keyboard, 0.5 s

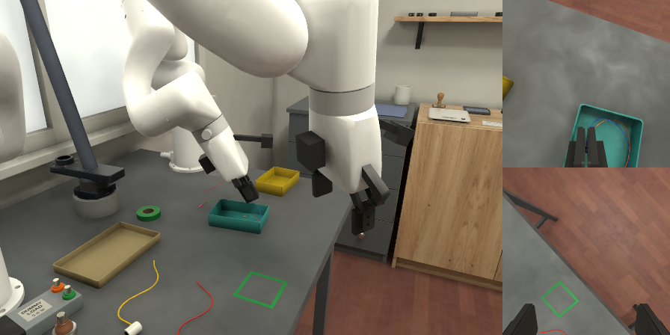R 127 240 465, 13 98 16, 38 10 -92, 89. L -5 356 754, 49 87 -1, -3 0 -100, 2. Camera 427, 0 37 93, 100 -1 0

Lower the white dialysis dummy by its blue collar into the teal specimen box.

L> d3 f28 s12 e4 z11
